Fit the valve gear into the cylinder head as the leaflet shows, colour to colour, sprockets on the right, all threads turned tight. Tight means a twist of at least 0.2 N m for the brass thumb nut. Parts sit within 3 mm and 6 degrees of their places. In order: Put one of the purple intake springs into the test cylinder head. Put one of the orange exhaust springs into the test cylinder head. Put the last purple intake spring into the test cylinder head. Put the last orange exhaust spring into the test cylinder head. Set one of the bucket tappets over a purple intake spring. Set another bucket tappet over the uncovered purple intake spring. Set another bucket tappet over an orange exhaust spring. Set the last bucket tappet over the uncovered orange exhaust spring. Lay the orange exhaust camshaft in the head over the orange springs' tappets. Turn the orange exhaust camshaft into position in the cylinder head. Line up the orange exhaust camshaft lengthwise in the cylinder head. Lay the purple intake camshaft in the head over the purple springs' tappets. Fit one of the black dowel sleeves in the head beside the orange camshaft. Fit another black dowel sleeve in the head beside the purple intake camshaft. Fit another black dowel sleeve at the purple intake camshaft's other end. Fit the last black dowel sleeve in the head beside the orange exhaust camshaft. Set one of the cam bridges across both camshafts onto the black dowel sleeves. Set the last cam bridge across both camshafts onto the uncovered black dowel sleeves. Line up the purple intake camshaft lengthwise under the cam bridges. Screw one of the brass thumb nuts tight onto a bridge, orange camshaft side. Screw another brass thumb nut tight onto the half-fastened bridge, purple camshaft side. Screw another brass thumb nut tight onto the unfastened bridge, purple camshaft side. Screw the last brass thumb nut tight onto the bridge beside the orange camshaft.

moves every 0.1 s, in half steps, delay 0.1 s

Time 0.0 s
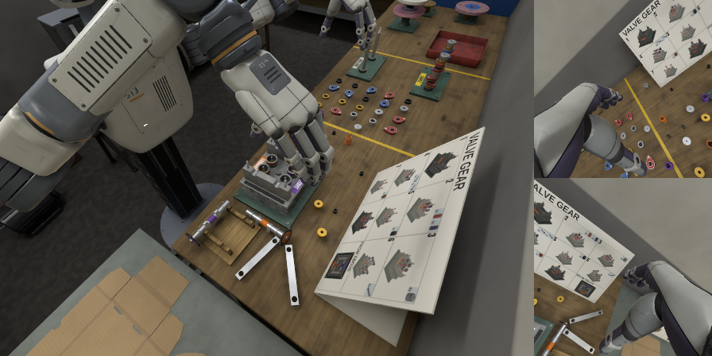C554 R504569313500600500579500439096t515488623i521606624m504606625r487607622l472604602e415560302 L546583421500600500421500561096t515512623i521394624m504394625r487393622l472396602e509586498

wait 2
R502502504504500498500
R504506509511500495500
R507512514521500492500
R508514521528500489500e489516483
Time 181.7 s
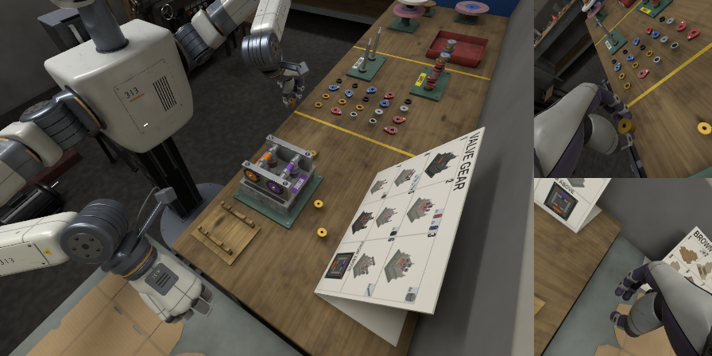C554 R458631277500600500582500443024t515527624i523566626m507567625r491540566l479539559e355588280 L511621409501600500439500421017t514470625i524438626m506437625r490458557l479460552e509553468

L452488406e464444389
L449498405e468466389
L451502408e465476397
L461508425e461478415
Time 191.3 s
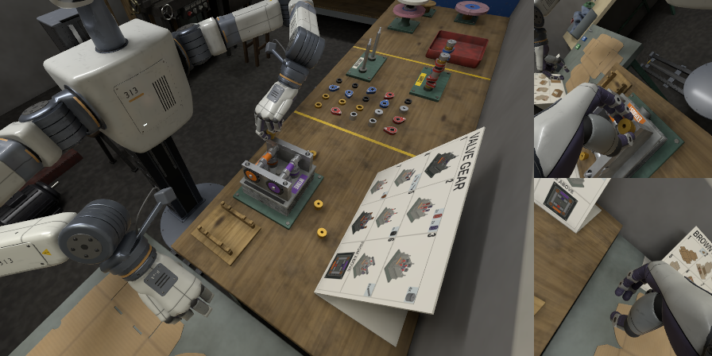C554 R458631277500600500582500443024t515527624i523566626m507567625r491540566l479539559e355588280 L496624381501600500583500556017t514470625i525440626m506437626r490457556l478458551e519582474

L504500498501618502500e513500389
L504500498501618502500
L504500498502618499500e499500394
L504500498502618499500t500490497m500508497e491486404
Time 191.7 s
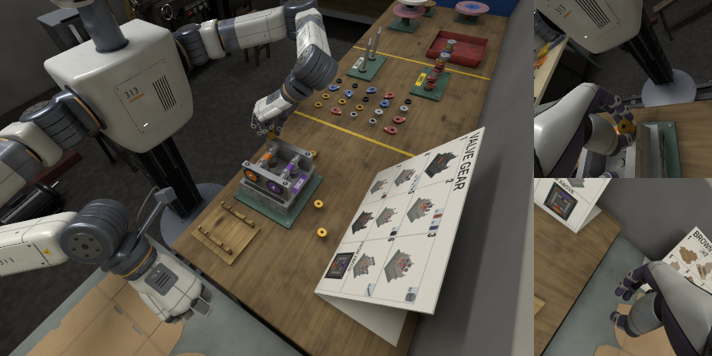C554 R458631277500600500582500443024t515527624i523566626m507567625r491540566l479539559e355588280 L496624381500600500599500486016t514470625i525440626m506437626r490457556l478458551e522583453

L501500497502606499500t500495499i499505499m500504499e483456424
L501498497501588502500t501500500i500499500m500499500e477438444
L502498499501558502500t500502500i500497500m500497500e480446468
L502500499502528499500t500504500i500496500m500495500
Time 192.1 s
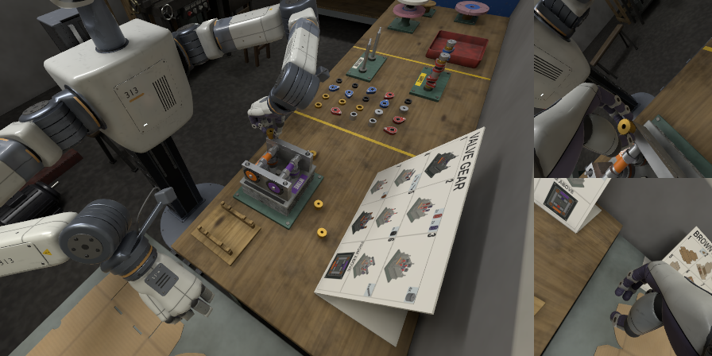C554 R458631277500600500582500443024t515527624i523566626m507567625r491540566l479539559e355588280 L496624381500600500565500424018t514471625i525440627m506437626r490457556l478458551e519576438

L500500500502508499500t500506500i500490499m500493500r500502502l500501502
Lt500503500i499492499m500496500r500501504l500501503
Lt501500499i499496499m500499499r500502507l501502506
L500500500500494500500t501498500l501501503e499494503
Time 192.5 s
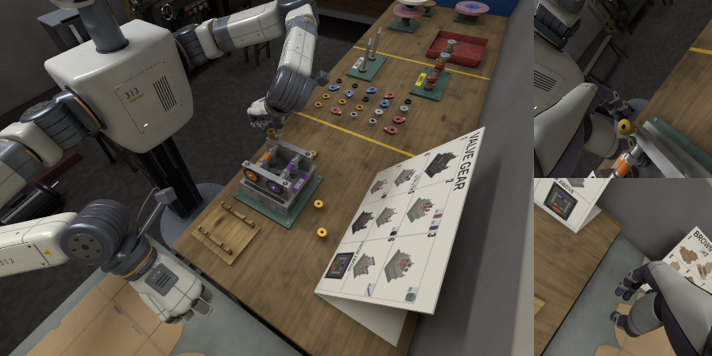C554 R458631277500600500582500443024t515527624i523566626m507567625r491540566l479539559e355588280 L497624381500600500554500416031t514476625i525430626m506430626r490458559l478459553e517572436

L500500500500470500500m500501500r500500504e496478515
L500500500500440500500r500500502l500500502e499476534
L500500500498412501500r500500502
L501500502498394501500r500500502
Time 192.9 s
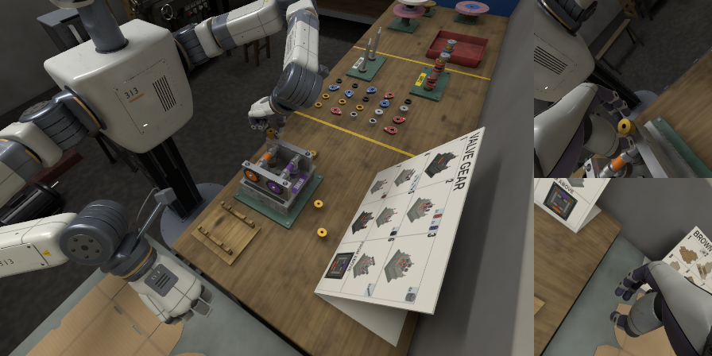C554 R458631277500600500582500443024t515527624i523566626m507567625r491540566l479539559e355588280 L496624380500600501576500435028t515475625i524431625m506431625r490459564l478460557e517569439

L501500502500384500500r500500502l501500502
L501500502500382500500e501502602
L500498500498382501500r500501501
L500498500498384501500l500501501e484490608
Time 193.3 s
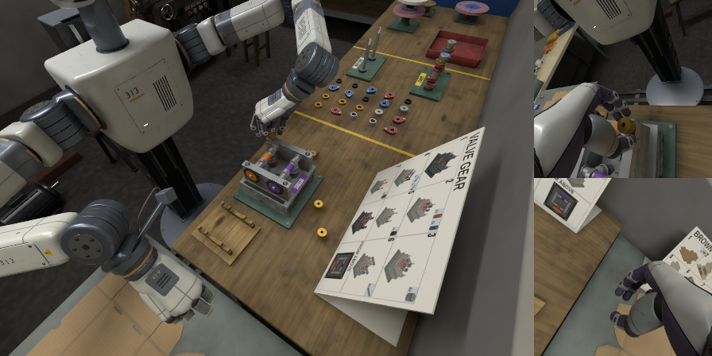C554 R458631277500600500582500443024t515527624i523566626m507567625r491540566l479539559e355588280 L497624381500600501600500510028t515475625i524431625m506431625r490459566l479460559e519570456

L500498500500382500500
L500500500499386498500e469478591
L498500501497394499500
L498498501497402499500e461458557
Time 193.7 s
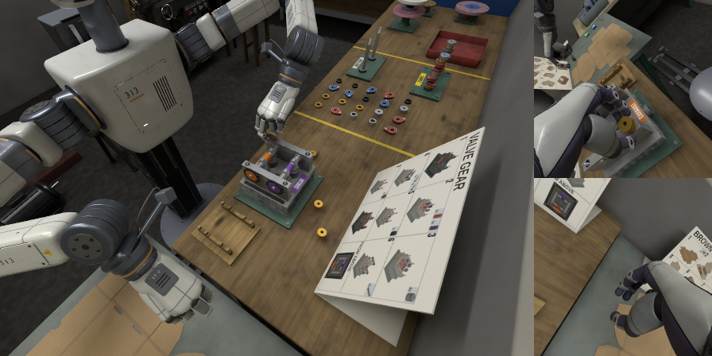C554 R458631277500600500582500443024t515527624i523566626m507567625r491540566l479539559e355588280 L497624381500600501561499579028t515475625i524431625m506431625r490460566l478461560e514568476

L498498501498412501500
L499498498500422500500e460434515
L499500498500428500500
L500500500500430500500e463434489
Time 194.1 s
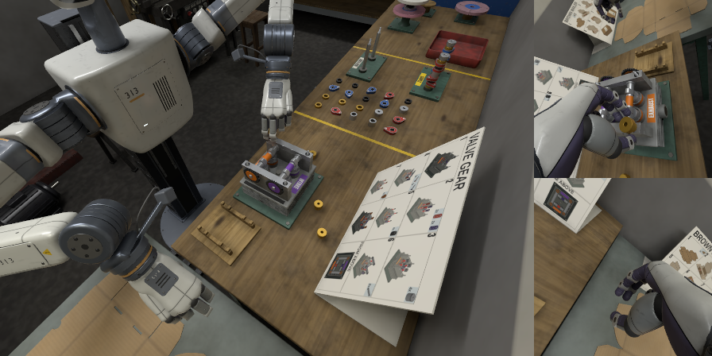C554 R458631277500600500582500443024t515527624i523566626m507567625r491540566l479539559e355588280 L497624381500600500506500600028t515475625i524431625m506431625r490460566l478461560e507558484

L498500501500430500500e481462485
L500500500500430500500e500486478
L502500499500426500500e514500469
L502500499500414500500e525506446
